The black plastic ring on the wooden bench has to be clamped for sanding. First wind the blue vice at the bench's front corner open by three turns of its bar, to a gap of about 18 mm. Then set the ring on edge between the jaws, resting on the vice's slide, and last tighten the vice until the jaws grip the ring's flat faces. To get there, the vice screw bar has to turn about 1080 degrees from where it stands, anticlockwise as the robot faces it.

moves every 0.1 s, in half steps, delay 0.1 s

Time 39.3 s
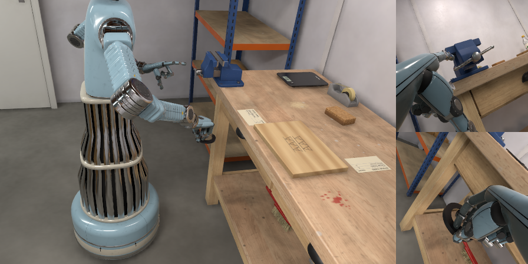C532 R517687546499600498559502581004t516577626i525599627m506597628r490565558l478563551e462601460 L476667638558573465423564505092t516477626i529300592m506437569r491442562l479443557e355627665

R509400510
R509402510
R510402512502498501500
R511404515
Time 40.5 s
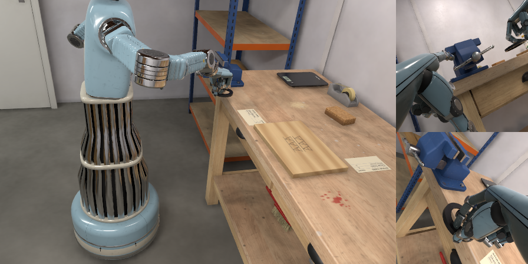C532 R533643564500600499557501582004t516577626i525599627m506597628r490565558l478563551e480590467 L476667638558574465423563505092t516477626i529300592m506437569r491442562l479443557e355627665

R540518543
R530520533
R517518517
R508514507
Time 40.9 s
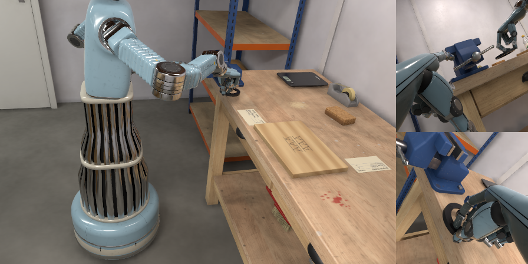C532 R541647572500600499557501582004t516577626i525599627m506597628r490565558l478563551e487599474 L476667638558574465423563505092t516477626i529300592m506437569r491442562l479443557e355627665

hold
hold
hold
R498506499503500499500
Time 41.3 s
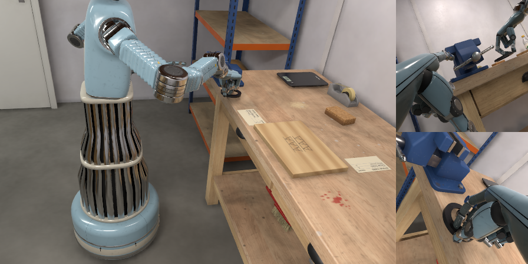C532 R541648573500600500557500582004t516577626i525599627m506597628r490565558l478563551e487599474 L476667638558573465423563505092t516477626i529300592m506437569r491442562l479443557e355627665

R498512499
R498518499503500497500
R500518500503500497500
R500514500
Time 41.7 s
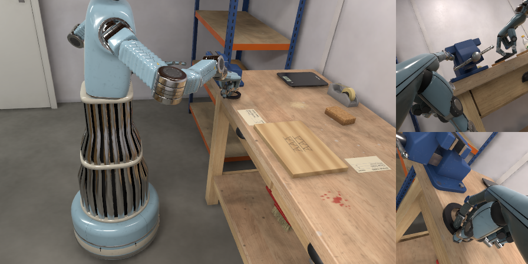C532 R541651573502600502557498582004t516577626i525599627m506597628r490565558l478563551e486602474 L476667638558573465423563505092t516477626i529300592m506437569r491442562l479443557e355627665

R501508498
R501504498
hold
hold
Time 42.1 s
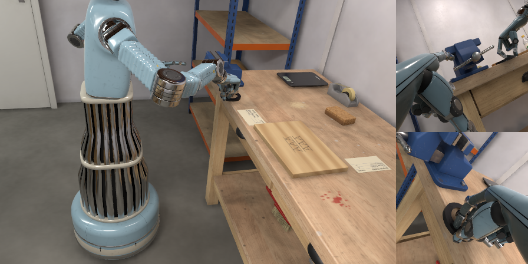C532 R541653573502600502557497582004t516577626i525599627m506597628r490565558l478563551e486602474 L476667638558573465423563505092t516477626i529300592m506437569r491442562l479443557e355627665

Rt500503499i500497499m500496498
R500502500
hold
R500504500
hold
